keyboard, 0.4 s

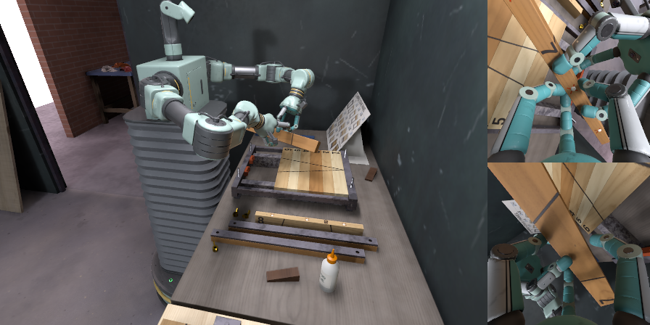R 134 428 1043, 59 54 60, -80 42 43, 74, tips 0 -45 146, 39 23 147, -39 23 147. L 145 429 1059, -41 80 -43, -55 -59 -59, 14, tips 0 24 146, 8 -9 141, -4 -9 143. Base. Camera 663, -1 48 88, 100 3 0

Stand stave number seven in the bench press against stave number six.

R> x9 thumb 0 5 0 index -5 -2 0 middle 4 -2 0 L> x14
